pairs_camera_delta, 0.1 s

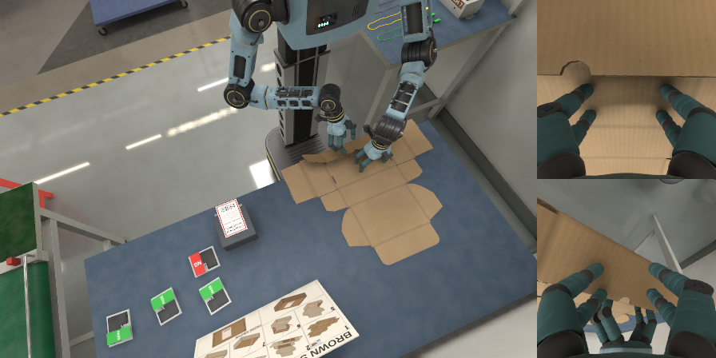R 284 -136 1087, 40 56 73, 55 -78 30, 52, tips 19 -34 131, 19 34 131, -19 34 131, -19 -34 131. L 382 -67 1085, 7 40 91, 92 -37 9, 77, tips 19 46 131, 19 -46 131, -19 -48 131, -19 47 131. Base. Camera 1811, -7 -39 -92

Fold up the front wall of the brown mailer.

R: position x=+1 y=+8 z=+3 rotation rx=+0.3 ry=-0.8 rz=+0.0 grip=+1 thumb thumb_x=+0 thumb_y=+0 thumb_z=+0 index index_x=+0 index_y=+0 index_z=+0 middle middle_x=+0 middle_y=+0 middle_z=+0 ring ring_x=+0 ring_y=-19 ring_z=+0 | L: position x=+2 y=+2 z=+7 rotation rx=+0.1 ry=+0.1 rz=+0.1 grip=+5 thumb thumb_x=+0 thumb_y=+3 thumb_z=+0 index index_x=+0 index_y=-2 index_z=+0 middle middle_x=+0 middle_y=+0 middle_z=+0 ring ring_x=+0 ring_y=+0 ring_z=+0 | base forward=+0 left=+0 turn_left=+0.0
